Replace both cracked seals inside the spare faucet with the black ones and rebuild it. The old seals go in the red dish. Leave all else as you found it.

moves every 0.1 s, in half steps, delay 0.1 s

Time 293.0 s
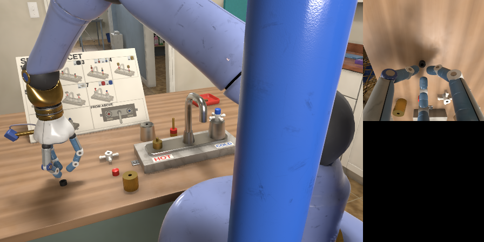C524 R425595400500600500515500599017t500481645i513507644m487508644e479484364

hold
hold
hold
hold
R498508495
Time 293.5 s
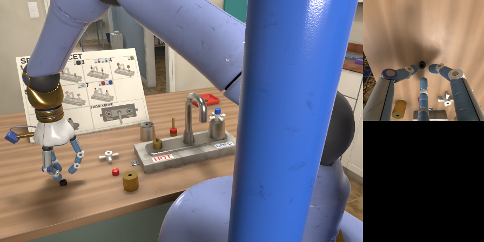C524 R425596400500600500515500599026t500479647i519510647m482511646e479484364

R497516489
R496520491
R499518497
R500516500
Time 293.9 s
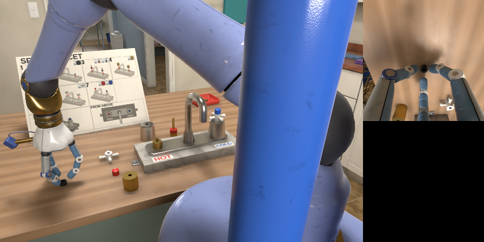C524 R424599398500600500515500599026t500479647i519510647m482511646e477486364

R500514500
R500508500
hold
hold
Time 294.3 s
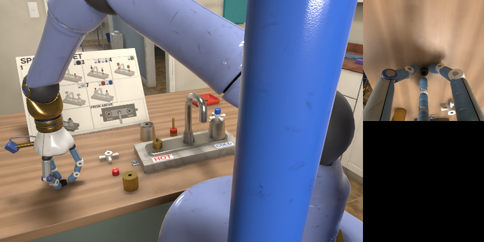C524 R424601398500600500515500599026t500479647i519510647m482511646e477487364

hold
R500502500
R500506500
R500508500
R500506500
R500500500
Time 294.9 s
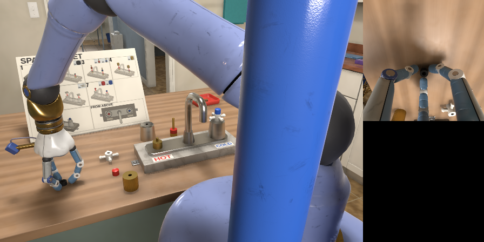C524 R424602398500600500515500599026t500479646i519510647m482511646e476488365

Rt500499500
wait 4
Rt500502500i498499500m501499500
Rt500504500i496498500m504498500
hold
Rt500504500i496498500m504498500
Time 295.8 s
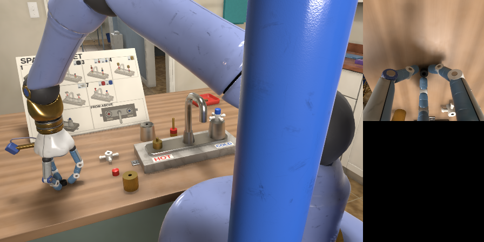C524 R424602398500600500515500599021t500482646i516509647m484509646e476488364

Rt500504500i496498500m504498500
Rt500504500i496498500m504498500
R502500501t500504500i498499500m502499500
Rt500501500i497499499m502498499
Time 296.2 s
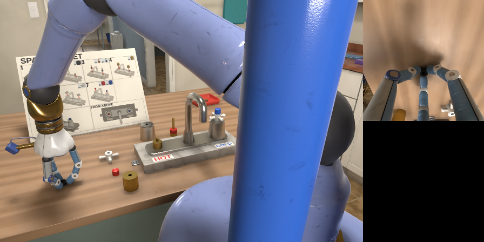C524 R424602398500600500515500599015t500485647i514508647m487508647e477487364

Rt500503498i494497497m505497497
hold
R500500500
hold
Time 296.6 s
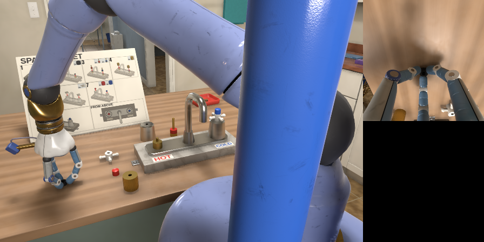C524 R424602399500600500515500599014t500485646i513508647m487507646e477487365

hold
R500488500
R502474501500496500500
R507458504500480500500
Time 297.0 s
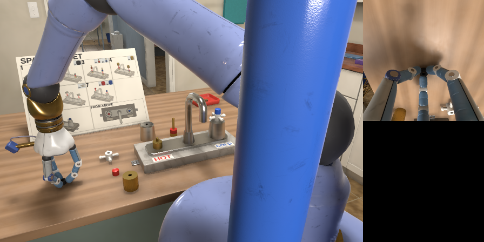C524 R424600399500600500514500599014t500485646i513508647m487507646e477486364

R518448509500464500500
R535440519500456500500
R557438530500454500500
R572442539500452500500
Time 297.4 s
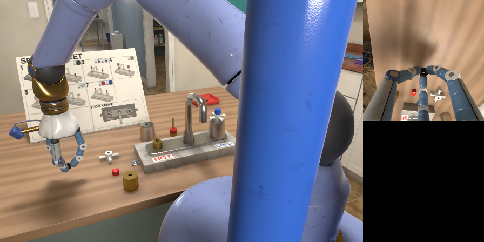C524 R431588402499600500484500599014t500485646i513508647m487507646e486476366

R582450546498452499500
R587458549499454497500
R590466548499454497500
R592472549501454498500
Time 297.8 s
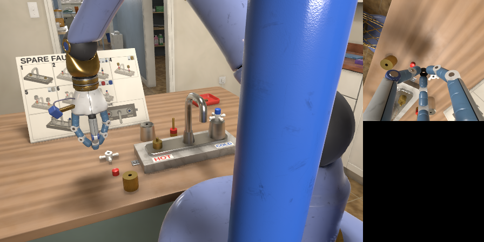C524 R449578412499600500451500587014t500485646i513508647m487507646e500468370

R594476550501454498500
R594480550499452497500
R594486550499452497500
R586492548501454498500
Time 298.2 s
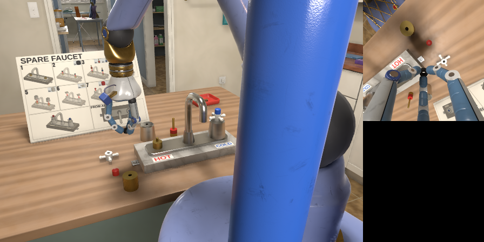C524 R469574423499600500424500565014t500485646i513508647m487507646e513463374

R578498541500454500500
R564502534498452499500i496496498m505499499
R548508525499452497500
R527512517501454498500
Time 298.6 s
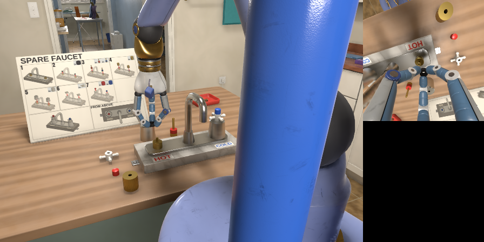C524 R483575430499600499406500534014t500485646i514507647m487508647e521463378

R512510507501458498500
R505506503501472498500
hold
Ri495498497m504498497
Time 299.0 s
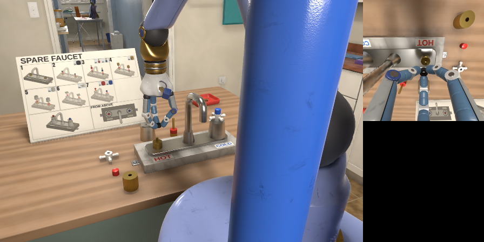C524 R485576431500600500401500514014t500485646i514507647m488508647e523464380

hold
hold
hold
hold
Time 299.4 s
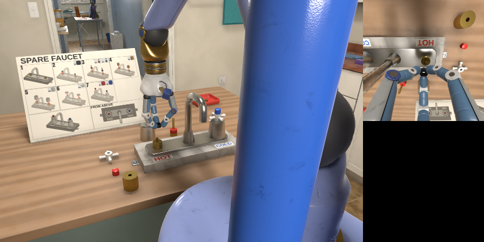C524 R485576431500600500401500514014t500485646i513507646m487508646e523464380

R497518496
R495536493
R495536493
R497526496
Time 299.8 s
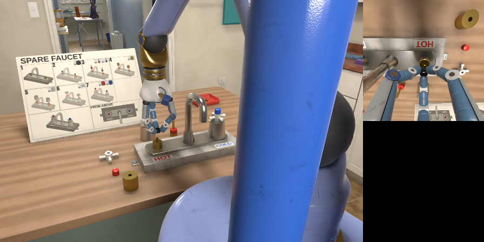C524 R484582430500600499401501514014t500485646i513507646m487508646e521466382

R499512497
hold
hold
R500500500
R499502502
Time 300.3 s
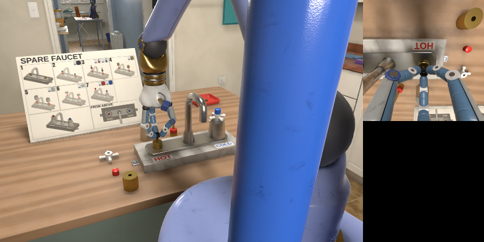C524 R484583430500600500401500514014t500485646i513507646m487508646e521466382

R499504502
R500506500
R500508500
R500510500i495498499m503497499
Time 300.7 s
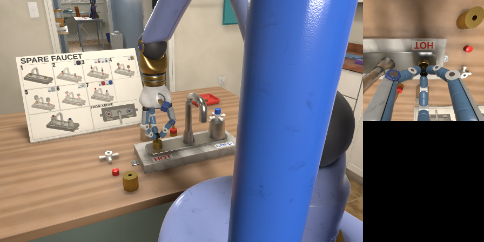C524 R484584430500600500401500514014t500485646i513507646m487508646e520467383

R500510500
R500510500
R500508500
R500508500m505498498
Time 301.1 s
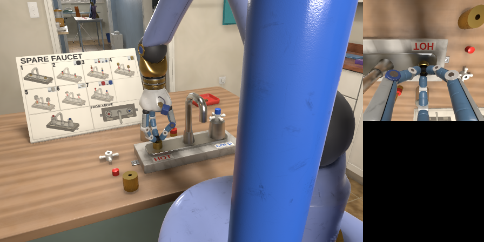C524 R484587430500600500401500514014t500485646i513507647m487507647e520468384

R500508500
R500500500
hold
hold
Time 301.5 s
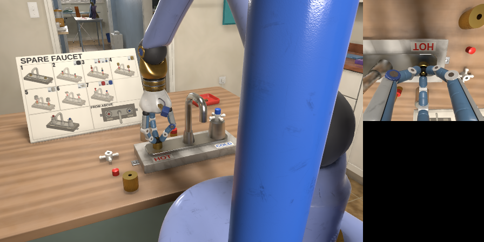C524 R484587430500600500401500514014t500485646i513507647m487507647e520468384

hold
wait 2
R500500500499498502500i497498498m505499498
Rt500501499i498499499m502500499
R500500500500500500500t500499500i501500500m499500500
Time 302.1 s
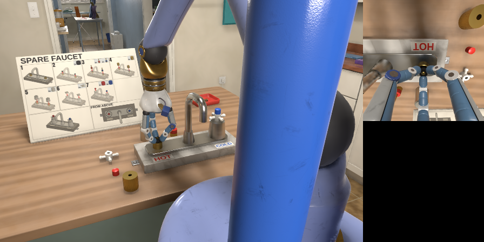C524 R484587430500600499401500514014t500485646i513508647m487507647e520468384

R500498500i501501500m499500500
R500492500t500498500i501501500m498501500
R500484500t500498500i502501500m498501500
R500474500t500496500i503502500m497502500
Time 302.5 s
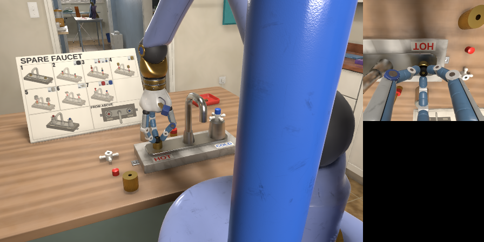C524 R484586430500600499401500514018t500483646i515508647m485508647e520467383

R501470503t500491500i508505500m492505500
R507466517
R513466536500502500500
R517472561
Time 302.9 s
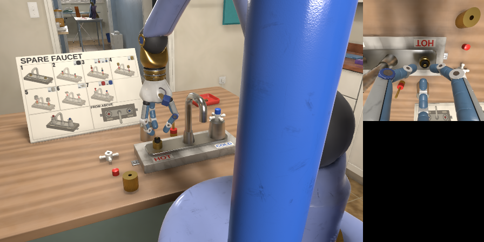C524 R485579434500600500401500514035t500474646i522513647m478512647e523466382

R521482579
R528490592
R528498596
R526506591
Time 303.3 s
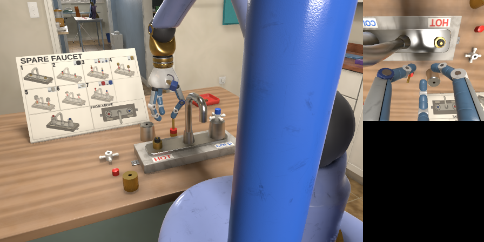C524 R490576452500600499401500515036t500474646i523513647m477513647e525473391

R523512580
R519518562
R513520543
R507518524
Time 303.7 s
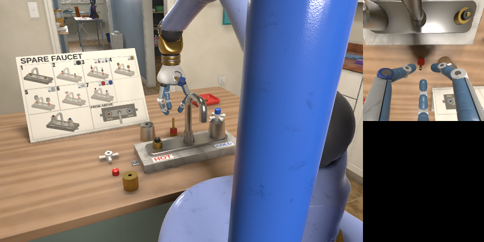C524 R494579466500600499401500515037t500474646i523513647m477513647e525483400

R502514513
R500508504
hold
hold
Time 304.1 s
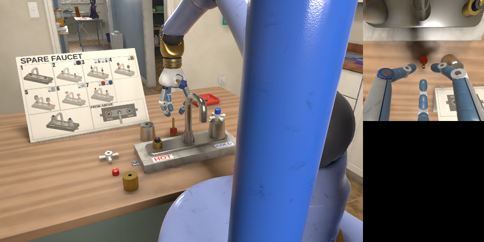C524 R494581468500600499401500515037t500474646i523513647m477513647e525485401

hold
hold
R503516499
R503534499
R500550500
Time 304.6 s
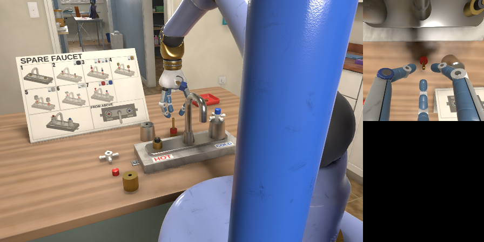C524 R494585468500600499401500515037t500474646i523513647m477513647e525487402

R500558500
R501558498503500499500
R501548498
R500532500
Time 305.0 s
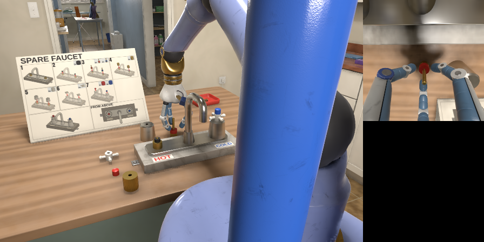C524 R494597468500600500401500515037t500474646i523513647m477513647e524492404

R500518500500498500500
R500508500
hold
hold
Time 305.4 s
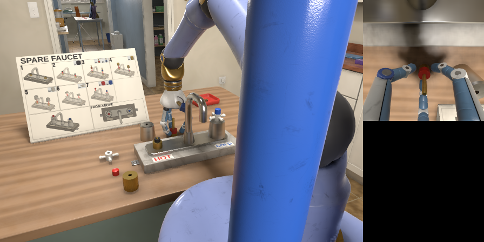C524 R494599468500600500401500514037t500474646i523513647m477513647e523493405

hold
Rt500504501i495497500m505498500
hold
Rt500504501i495497500m505498500
Rt500506500i495497500m505497500
Rt500506500i495497500m505497500
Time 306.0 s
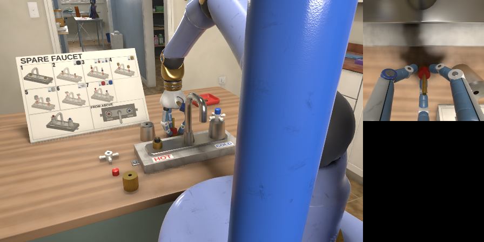C524 R494599468500600500401500514027t500478647i518511647m481511647e523493405

Rt500507499i497498499m502498499
Rt500502499m502499499
Rt500504498i493496497m506497497
Rt500507497i489493495m511494495
Rt500510495i486492493m514493493
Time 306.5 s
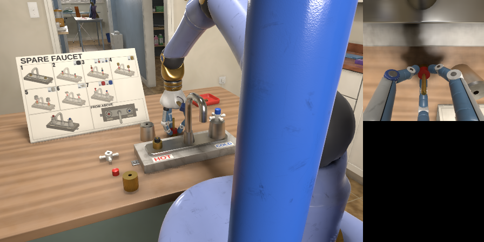C524 R494599468500600500401500514022t500482647i516509647m483510647e524493405

Rm513493494
Rt500509496
hold
hold
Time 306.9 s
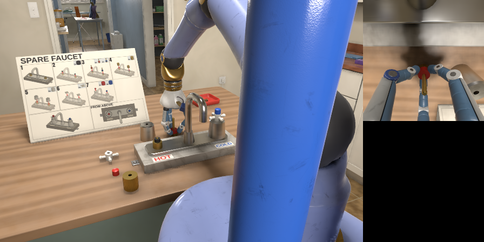C524 R494599468500600500401500514020t500483646i516509647m484509647e523493405

R500486500
R498474499
R488460496
R477450492
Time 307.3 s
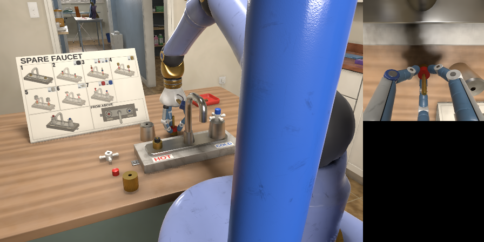C524 R494596468500600500401500514020t500483646i516509647m484509647e523491404

R467438480
R461430463
R460432443
R463440426
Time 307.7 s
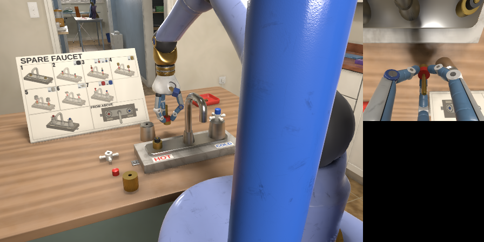C524 R487582462500600501401500514020t500483646i516509647m484509647e521481396

R469452413
R476462405
R486476407497502501500
R496488414
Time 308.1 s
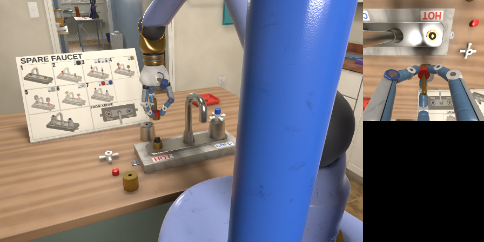C524 R481573443500600501401500514020t500483646i516509647m484509647e521467384

R508502434
R516510452
R517512473
R514510487
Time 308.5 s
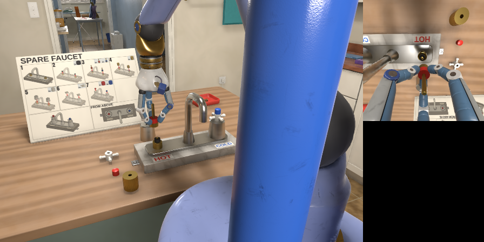C524 R483574430500600500401500515020t500483646i516509647m484509647e523462378

hold
hold
R502500501
hold
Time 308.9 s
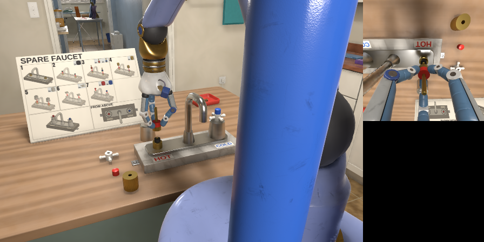C524 R484575430500600500401500515020t500483646i516509647m484509647e523462378

hold
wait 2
R500514500
R499528502
R499528502
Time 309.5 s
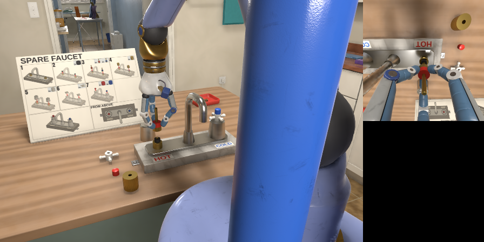C524 R484577430500600500401500515020t500483646i516509647m484509647e522464379

R500520500
Ri486494493m512494494
R498502499
hold
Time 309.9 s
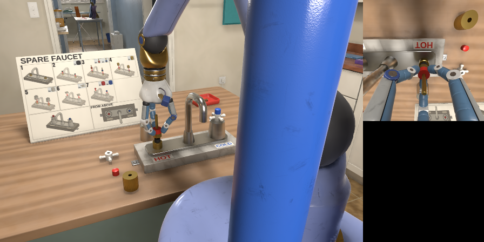C524 R484580430500600500401500515020t500483646i516509647m484509647e522465381

R500500500
hold
R500502500
R500506500
R500508500
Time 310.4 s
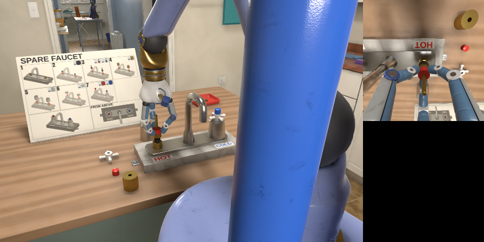C524 R484580430500600500401500515020t500483646i516509647m484509647e522465381

R501508498
R501508498
R500508500
R500510500
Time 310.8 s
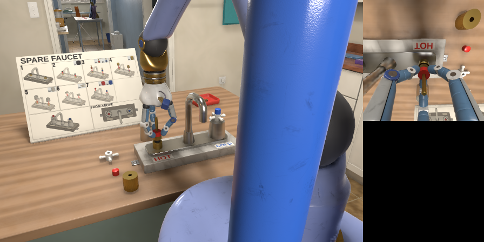C524 R484583430500600500401500515020t500483646i516509647m484509647e521466382

R500508500
R500508500
R500508500
hold
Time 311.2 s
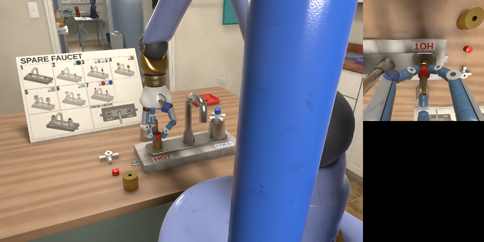C524 R484584430500600500401500515020t500483646i516509647m484509646e521467383

R500498500
hold
R500500500m513495494
hold
hold
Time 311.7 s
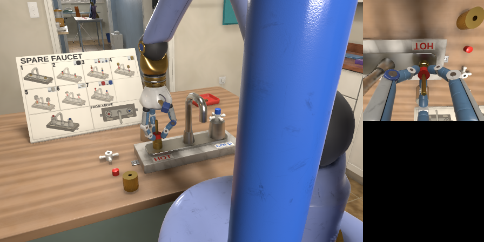C524 R484584430500600500401500515020t500483646i516509647m483509647e521467383

hold
R500500500500498500500t500504498i493496497m507497497
Rt500499500i499500500m500499500
Ri501500500m499500500
R500498500500502500500t500499500i501501500m499501500
R502486501t500498500i502501500m498501500
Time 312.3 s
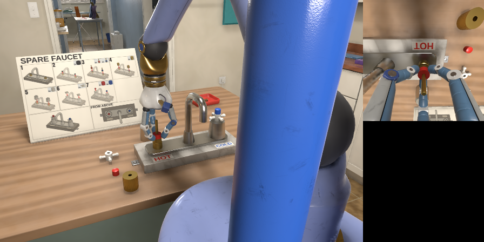C524 R484584430500600500401500514023t500481647i517510647m482510647e521466383

R500472500t500497500i502502500m498502500
R501454498t500492500i507504500m493504500
R501442498t500488500i510506500m490506500
R500436500m492505500
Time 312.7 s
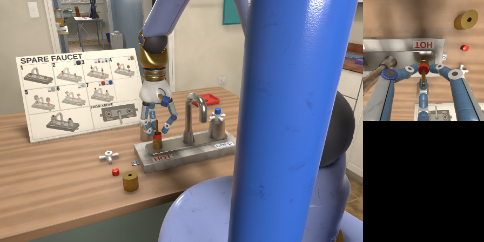C524 R484577430500600500401500515033t500476647i521513647m478512647e523463378

R499440497500498500500
R494454486500492500500
R486472467500486500500i501500499
R475490444498484499500
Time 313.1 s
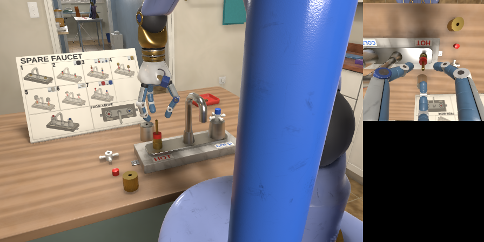C524 R483566428499600500401499511049t500468647i528517647m472516647e525458372

R471506428498484499500
R465520420500482500500
R465532420500482500500
R466544423500482500500
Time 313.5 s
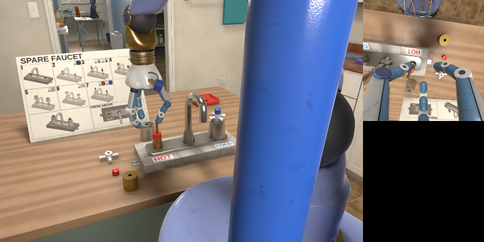C524 R477568412500600501400500498049t500468647i528516646m472516647e523456367

R470554429500482500500
R476558442498484499500
R482560457497484501500
R488554471499482502500
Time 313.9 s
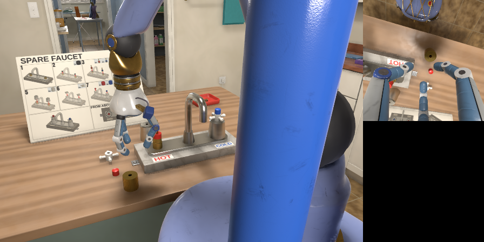C524 R471580399501600500401501486049t500468647i528516646m472516647e516459368

R494544486500482500500
R497530494500482500500
R499518497500484500500
R501508498
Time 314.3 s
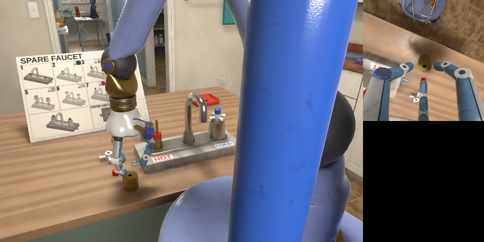C524 R469588395500600500404500473049t500468647i528516646m472516647e513462371

hold
hold
hold
hold
R502512501500498500500
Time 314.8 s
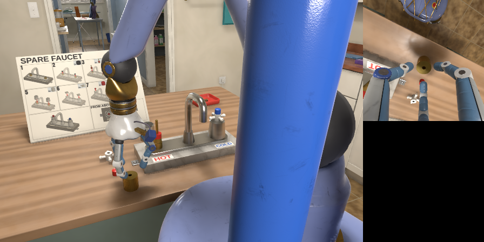C524 R470589395500600500404500470049t500468647i528516646m472516647e513462372

R502524501
R499532502
R500532500
R500526500
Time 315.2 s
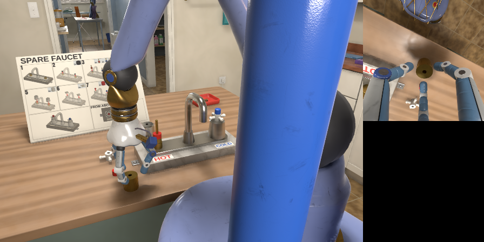C524 R470595396500600500405500470049t500468647i528516646m472516647e510465375

R500516500
R500506500501500503500
hold
hold
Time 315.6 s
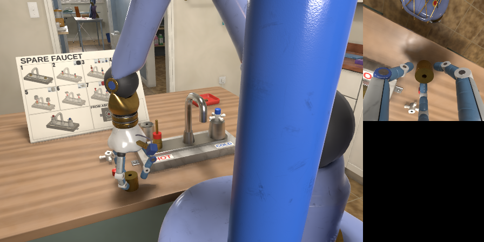C524 R470597395500600500405500470049t500468647i528516646m472516647e509466375

hold
Rt500503500i498499500m503498500
Rt500505500i496498500m505497500
Rt500505500
Rt500505500i496498500m505497500
Rt500505500i496498500m505497500
